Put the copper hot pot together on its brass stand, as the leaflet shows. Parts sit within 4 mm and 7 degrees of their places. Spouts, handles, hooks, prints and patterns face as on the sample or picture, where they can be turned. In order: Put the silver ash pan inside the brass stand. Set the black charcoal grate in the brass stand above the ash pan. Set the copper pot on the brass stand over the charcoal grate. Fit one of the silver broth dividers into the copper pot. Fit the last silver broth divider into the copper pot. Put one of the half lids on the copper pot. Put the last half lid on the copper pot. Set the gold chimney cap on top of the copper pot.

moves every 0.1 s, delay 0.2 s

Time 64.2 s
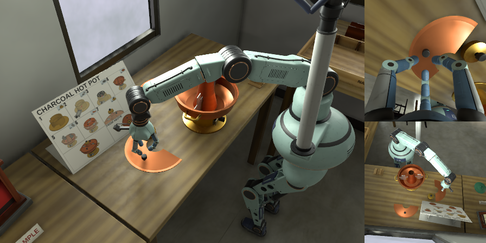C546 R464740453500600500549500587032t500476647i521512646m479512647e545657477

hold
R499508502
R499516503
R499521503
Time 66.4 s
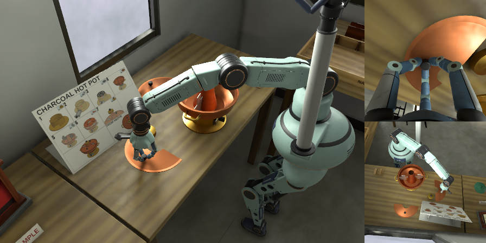C546 R464753454500600500549500587016t500484646i514508646m486508646e543663477

R501487500
R505477501500498500500t500525485i471483477m530482476
R513467501500494500500t500528482i468481473m533480472
R521458502500490500500t500530480i465479469m536479468
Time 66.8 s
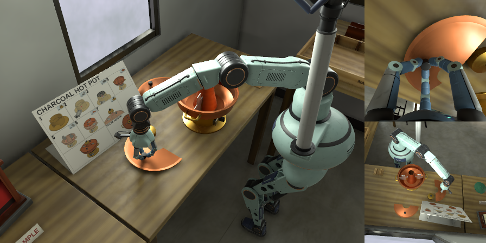C546 R464748454500600500548500588016t500485646i514509646m486508646e544659477

R526455502500488500500t500531478i464479466m537478465
R529455502500487500500
R530456502500486499500t500531479
R530456503501486499500
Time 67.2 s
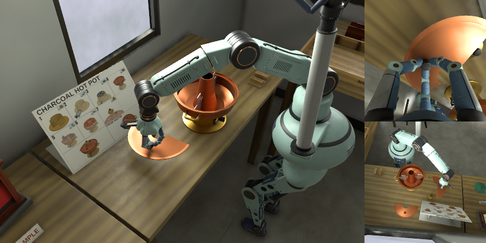C546 R475730455499600499533501594015t500486645i514509646m486508646e553638480

R530458504501486499500
R531461506500485499500
R532465508500485499500
R534469510501485499500
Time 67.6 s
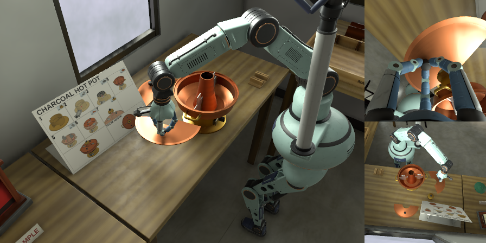C546 R488712456499600499512501599015t500486645i514509646m486508646e566621484

R536474512501484500500
R537478515500483500500
R538481517500483499500
R540485520501482499500
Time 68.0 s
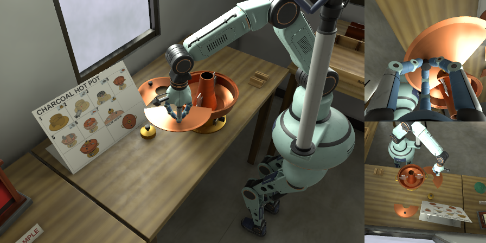C546 R503701461499600499488500599015t500486645i514509646m486508646e581608490

R541490522501482499500
R543494524500482499500
R544497526500481499500
R544499527501481499500
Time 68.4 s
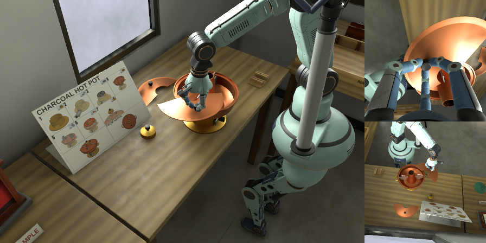C546 R521696471499600499462501592015t500486645i514509646m486508646e597599497

R544499527501480499500t500530480i464477465
R543499527501481500500
R542500527501481500500
R536502529501481499500
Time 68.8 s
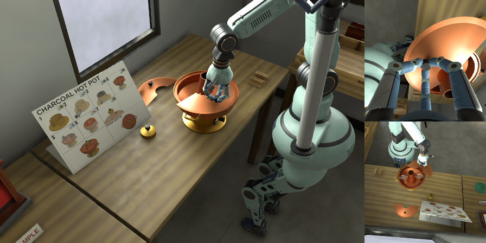C546 R540696482499600499437500578015t500486645i514509646m486508646e616594503

R526505531501481499500
R513508533501482499500
R501511533501483500500
R494511529501486500500
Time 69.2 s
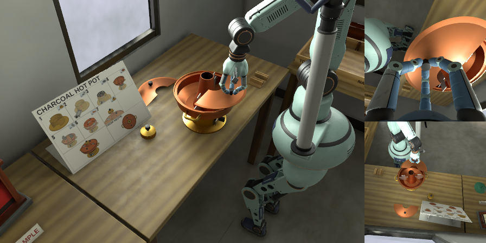C546 R552699495500600499418500557015t500486645i514509646m486508646e628593505

R492509522501490500500
R493506513501494500500
R496502505
R499499501
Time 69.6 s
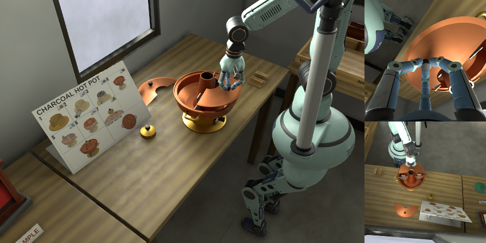C546 R550703505500600499410500543015t500486645i514509646m486508646e623593504

hold
hold
R499504501500499502500
R498509502501498503500
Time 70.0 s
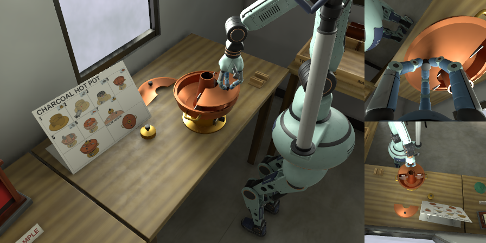C546 R549703505500600500410500543015t500486645i514509646m486508646e623593504

R498512502501498503500
R497512502t500529481m538478465
R498511502
R498509501
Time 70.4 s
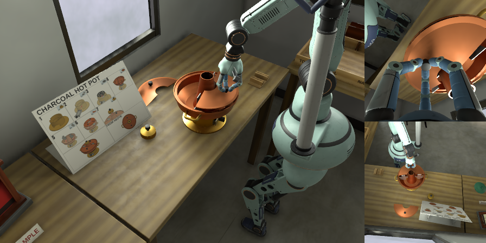C546 R548708506497600500409497540015t500486645i514509646m486508646e621593505

R499508500
R499506500
R500503500
hold
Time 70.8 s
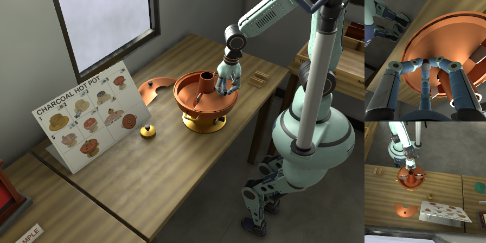C546 R548711506496600500409496541015t500486645i514509646m486508646e618594505

hold
R501502500t500523487i470481475m531482476
Rt500508496i488493494m512493494
Rt500499500i501500500m499500500
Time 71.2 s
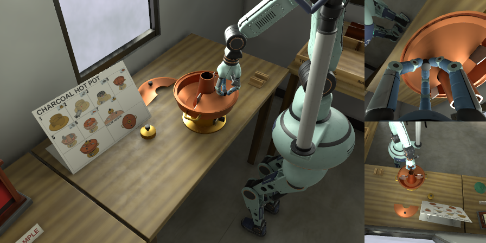C546 R548711506496600501409496541016t500486645i514509646m486509646e618594505

Rt500497500i502501500m497501500
Rt500496500i503502500m497502500
hold
R500501500
hold
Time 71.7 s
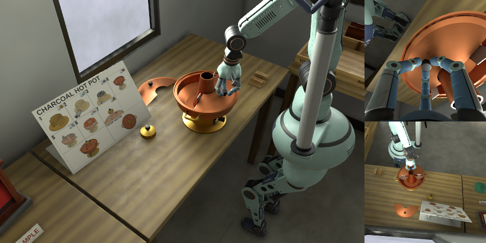C546 R548712506496600501409496540023t500481646i517511646m483510646e618594505

Rt500499500m499500500
Rt500498501i501500500
Rm499500500
Rt500498501m499500500
hold
R500499500t500496500i503501500m497502500
R500491500
R499481501
R496469504500503501500
